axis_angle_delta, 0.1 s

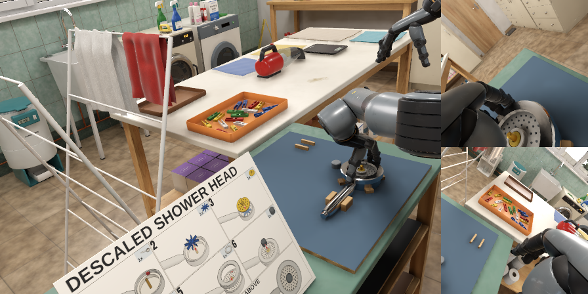R 504 11 314, 0 0 -100, 100 0 0, 96, tips 17 -13 122, 29 106 123, 6 107 125, -18 107 121. L 510 178 52, 4 -2 -100, 0 100 -2, 96, tips 17 13 122, 29 -110 122, 6 -110 123, -18 -104 121. Base. Camera 40 1001 633, 71 -54 -46, -65 -75 -13

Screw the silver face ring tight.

right position: 0.1 0.0 -0.1; rotation: 0.32 0.95 -0.02 0.1
left position: 0.1 -0.1 -0.1; rotation: -0.01 0.02 -1.00 26.8; gripper: 9.1; thumb: 0.0 -1.7 0.4; index: -0.1 1.2 0.4; middle: 0.0 0.6 0.1; ring: 0.0 0.0 0.0
base: 0.0 0.0 0.0
